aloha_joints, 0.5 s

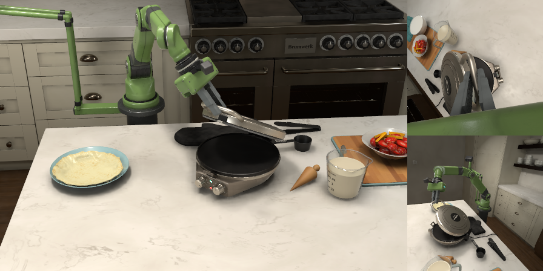R joints -12 40 49 7 84 -63, 547 231 1154, 23 55 -81, 74 -63 -22, 12. Camera 1797 90 1770, -88 7 -48, 8 100 0
[-0.205, 0.705, 0.855, 0.118, 1.472, -1.103, 0.12]

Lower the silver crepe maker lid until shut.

[-0.136, 0.847, 0.931, 0.248, 1.287, -1.228, 0.00]
